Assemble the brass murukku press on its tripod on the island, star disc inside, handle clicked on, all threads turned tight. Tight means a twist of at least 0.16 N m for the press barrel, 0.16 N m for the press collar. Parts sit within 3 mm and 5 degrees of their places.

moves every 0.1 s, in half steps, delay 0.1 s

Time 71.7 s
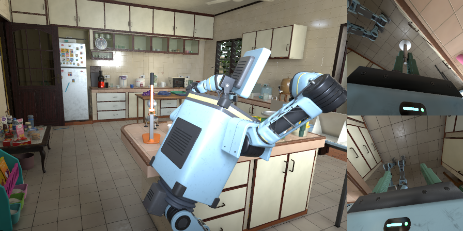C512 R639574507500600500542500409079e620519432 L592575614500600501558499581011e539544666

L501496494497500500500
hold
hold
B499500499
B496498494
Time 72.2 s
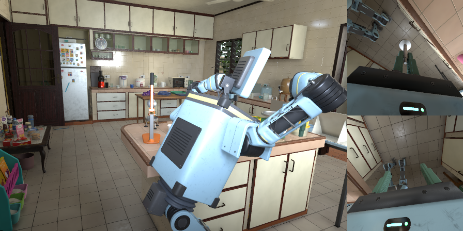C512 R639574507500600500542500409079e620519432 L592574613500600500557500582011e541543665

B490495484
B482492472
B474489461
B467487451
B461485442
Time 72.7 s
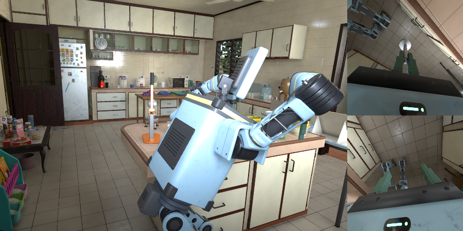C512 R628574487499600500531500405079e600519414 L594574597500600500567500575011e549543655

B456483435
B452481429
B450481425
B449481422
B448481421
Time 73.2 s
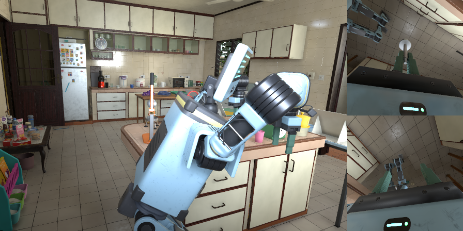C512 R594574446500600501505501400079e548519384 L590574561500600500584500554011e562543629

B448481423
B450481426
B454482431
B458484437
B464486445
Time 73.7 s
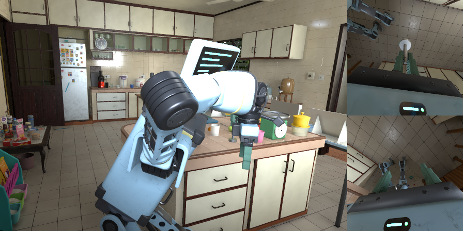C512 R549574416500600501478501403079e488519368 L576574528500600500595500530011e568543601

B470488453
B477490464
B484493475
L503500500 B491496487
B496499495
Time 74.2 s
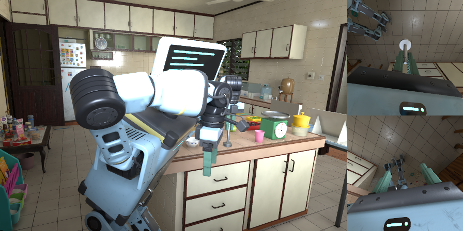C512 R527574407500600501466501406079e461519366 L568574515500600500598500518011e568543588

B495500497
B490501494
B483501490
B476502487
B471503483
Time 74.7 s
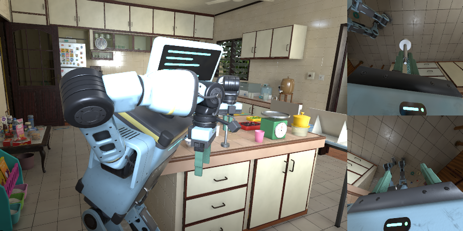C512 R519574408500600501463500407079e451519370 L563574515500600500599500515011e565543588

B466504480
B461504477
B455505474
B451505471
B447506469
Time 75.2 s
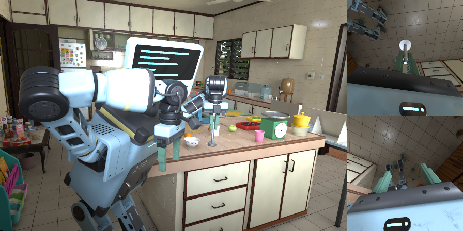C512 R492574414500600501455500411079e421519382 L545574517500600500600500506011e554543589

B443507467
B440508465
B437508463
B433508461
B431508459
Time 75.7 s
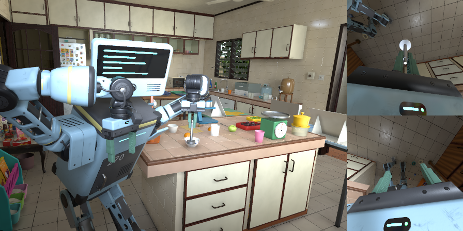C512 R453574428500600501443500417079e378519406 L519574523500600500600500493011e537543593

B430509458
B428509457
B427509457
B427509457
B426510457
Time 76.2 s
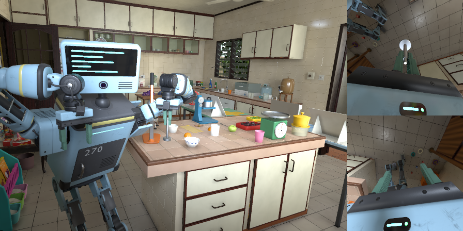C512 R408574451500600501431500428079e331519441 L489574534500600500597500477011e519543601

B427510457
B428509458
B429509458
B431509459
B433508461
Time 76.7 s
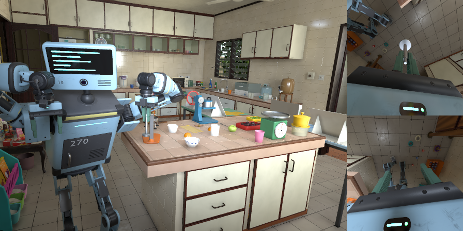C512 R369574481500600500420501440079e291519483 L461574550500600500592500461011e502543611

B436507463
B439507464
B443507466
B447507469
B451506471
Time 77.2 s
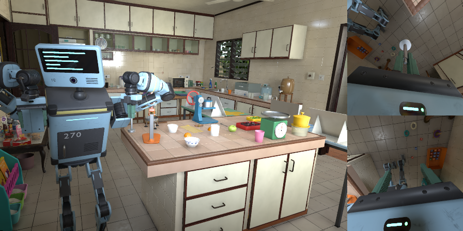C512 R342574508500600500414500450079e267519515 L442574565500600500587500451011e491543619

B456505474
B461504477
B466503480
B471503483
B476503486
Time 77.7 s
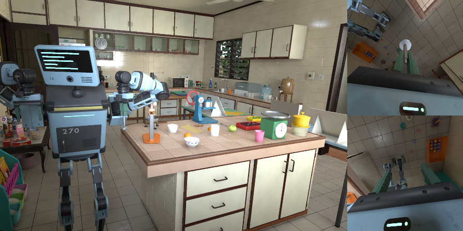C512 R325574529500600500409500458079e250519545 L430574577500600500582500443011e482543628

B482502489
B488501493
B494500497
hold
hold
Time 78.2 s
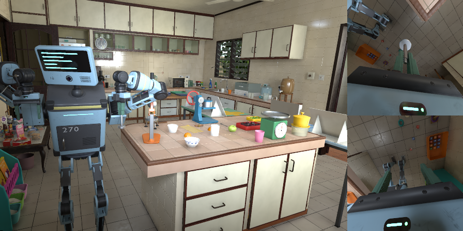C512 R320574536500600500408500460079e245519557 L426574581500600500581500441011e479543631

hold
hold
hold
B498499499
B494498496
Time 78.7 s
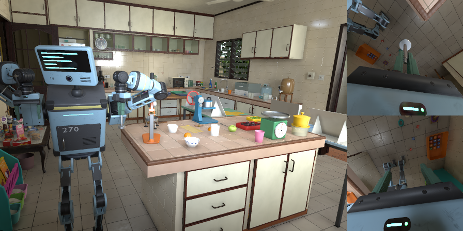C512 R320574536500600500408500460079e245519557 L426574581500600500581500441011e479543631

B488496492
B481494487
B474492483
B468490479
B462489475
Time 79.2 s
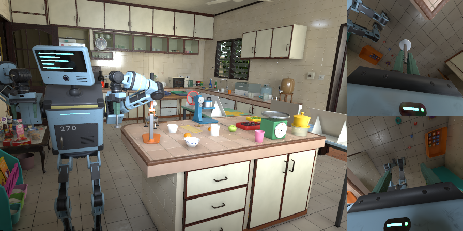C512 R309574544500600501407500464079e237519566 L417574585500600500578500437011e474543632

B457487471
B452486468
B448485466
B444484463
B440483460
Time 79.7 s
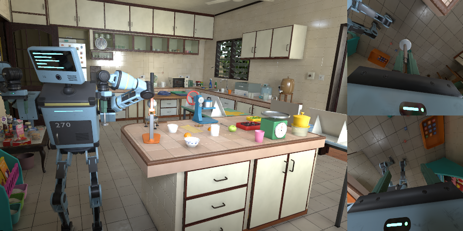C512 R282574569500600500403500475079e214519598 L394574597500600500570500429011e457543637

B437482458
B434481456
B432481455
B430481454
B430480453
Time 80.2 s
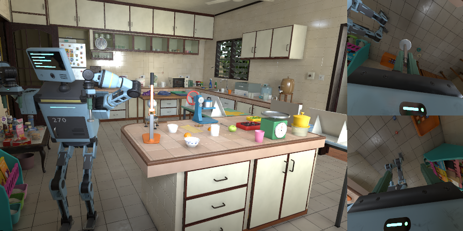C512 R247574614500600500400500493079e183519659 L362574621500600500556500417011e430543650

B430480453
B430480454
B430480454
B432481455
B434482456
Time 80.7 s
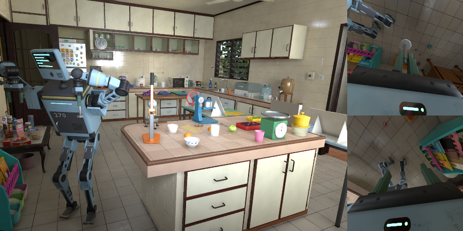C512 R221574662501600500401501511079e166519717 L336574649500600500541500409011e407543666

B437482458
B440483460
B444484463
B448485466
B453486469
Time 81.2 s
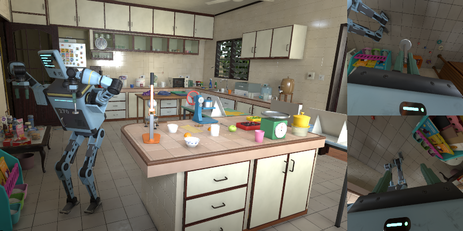C512 R208574702501600500403501524079e161519759 L319574673500600500528500404011e394543679

B458487472
B464489475
B469490479
B475492484
B481494488
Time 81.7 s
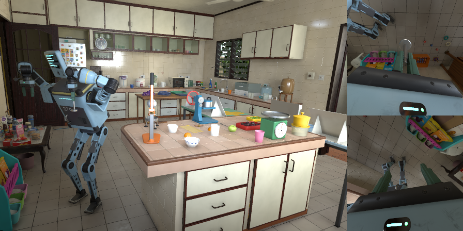C512 R201574733500600500406500533079e160519799 L309574693500600500519500402011e382543693

B488496492
B494498496
B495500499
B488500500
B477500500
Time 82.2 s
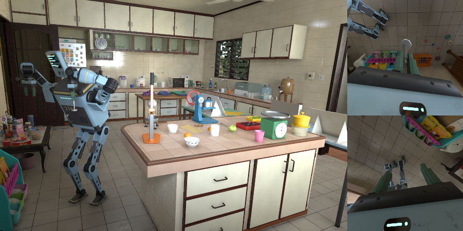C512 R201574737501600500406500535079e161519805 L308574696500600500517500401011e381543695

B466500500
B456501500
B447501500
B441501501
B436500501
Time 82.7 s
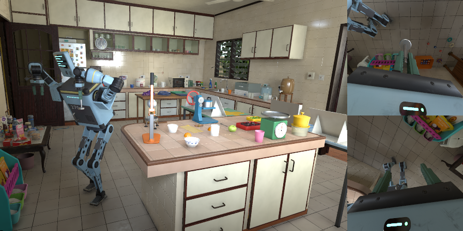C512 R209574758500600500406500535079e168519823 L317574717500600500517500401011e389543713

B434500500
B433500500
B435501501
B438501501
B442501500
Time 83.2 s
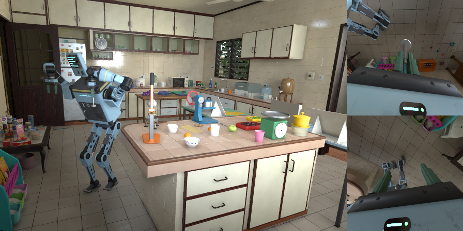C512 R223574795500600500406500535079e183519861 L331574754500600500517500402011e404543753

B449500500
B458500500
B467500500
B478501500
B489500500
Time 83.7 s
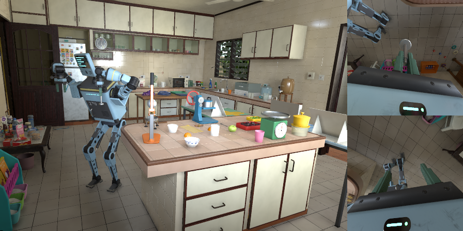C512 R231574815500600500406500535079e191519881 L339574774500600499517499402011e412543773

hold
hold
hold
hold
hold
